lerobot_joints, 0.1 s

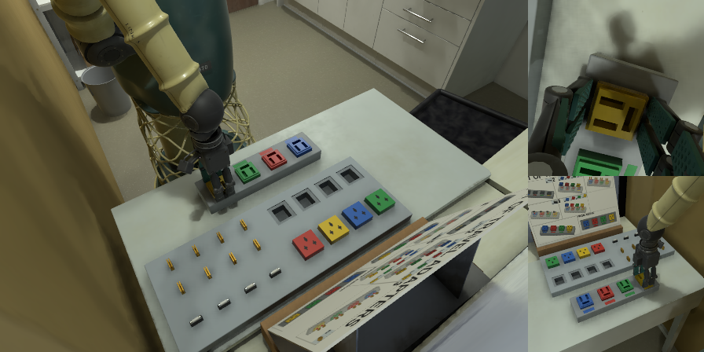R joints 153 6 13 129 -24 -28 122, 558 -152 55, -1 -1 -100, -100 3 1, 59. Torso joints 443. Camera 1062 -315 705, -55 32 -77, 55 84 -4
{"j1.pos": 153.2, "j2.pos": 5.6, "j3.pos": 12.9, "j4.pos": 129.3, "j5.pos": -24.1, "j6.pos": -27.9, "j7.pos": 122.5, "grip.pos": 53, "t1.pos": 442.9}

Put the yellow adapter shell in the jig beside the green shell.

{"j1.pos": 153.1, "j2.pos": 5.5, "j3.pos": 12.9, "j4.pos": 129.3, "j5.pos": -24.1, "j6.pos": -27.8, "j7.pos": 122.4, "grip.pos": 58, "t1.pos": 442.9}
